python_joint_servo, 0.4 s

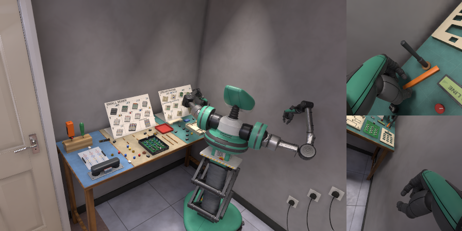R joints 137 95 -77 116 125 -97 -14, 335 -331 292, 2 1 -100, 65 76 2, 5, tips 15 32 124, 15 62 126, 7 44 74, -10 40 66, -21 39 59. L joints 109 62 -104 54 124 -60 -49, 627 478 44, 0 0 -100, -85 53 0, 11, tips 15 -28 124, 15 -65 125, 7 -44 74, -10 -40 66, -21 -39 60. Torso joints 190. Base. Camera -1474 -398 1065, 77 45 -45, 54 -84 8
right.servo_j([2.389, 1.656, -1.344, 2.027, 2.178, -1.693, -0.250])
right.gripper.move(0.005)
right.move_thumb(0.015, 0.032, 0.124)
right.move_index(0.015, 0.062, 0.126)
right.move_middle(0.007, 0.044, 0.074)
right.move_ring(-0.010, 0.040, 0.066)
right.move_little(-0.021, 0.039, 0.059)
left.servo_j([1.899, 1.084, -1.814, 0.942, 2.164, -1.040, -0.857])
left.gripper.move(0.011)
left.move_thumb(0.015, -0.028, 0.124)
left.move_index(0.015, -0.065, 0.125)
left.move_middle(0.007, -0.044, 0.074)
left.move_ring(-0.010, -0.040, 0.066)
left.move_little(-0.021, -0.039, 0.060)
torso.move(0.190)
base.move(0.000, 0.000, 0.000)

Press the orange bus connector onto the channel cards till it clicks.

right.gripper.move(0.006)
right.move_index(0.016, 0.061, 0.126)
right.move_ring(-0.010, 0.041, 0.066)
left.servo_j([1.846, 1.069, -1.802, 0.933, 2.172, -1.002, -0.882])
left.move_thumb(0.015, -0.029, 0.124)
left.move_ring(-0.010, -0.040, 0.065)
left.move_little(-0.021, -0.039, 0.059)
